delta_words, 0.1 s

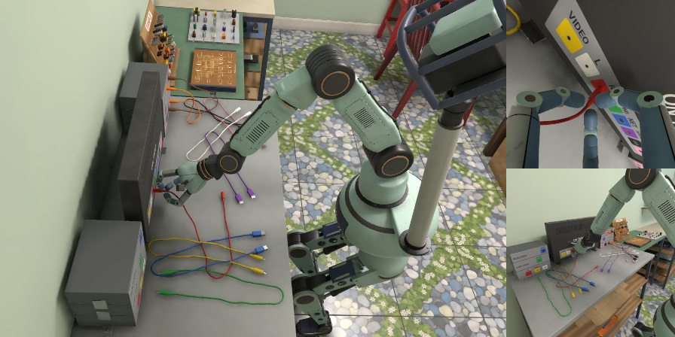R -170 1046 867, -77 63 -1, -32 -38 87, 16, tips 0 -17 132, 14 8 132, -13 8 132. Base. Camera 1123, 7 73 68, 100 -9 0

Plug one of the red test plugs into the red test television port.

R right 4 up 2 away 1 open 7t500498500i503501501m496502501
